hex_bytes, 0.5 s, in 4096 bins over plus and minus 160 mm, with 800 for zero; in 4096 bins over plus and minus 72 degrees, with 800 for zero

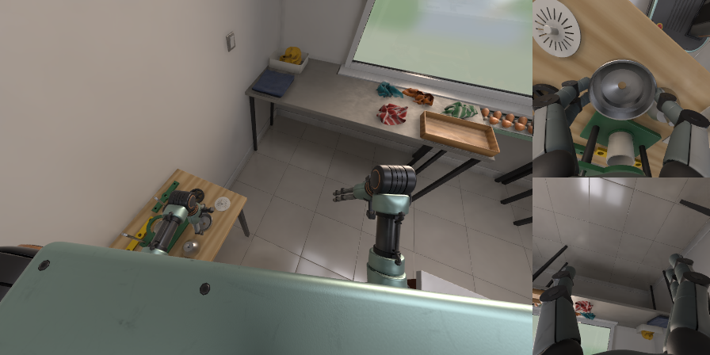R 328 580 277, 14 96 26, -98 11 13, 126, tips 0 -75 146, 12 74 147, -12 74 147. L -299 814 268, 0 100 0, 10 0 -100, 84, tips 0 53 146, 12 -48 147, -12 -49 147. Base. Camera 892, 0 85 53, 100 0 0

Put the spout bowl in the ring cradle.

8028037FD8008008000008008008008008008008008008004029A957380580B801737800800800800800800800800800800800800
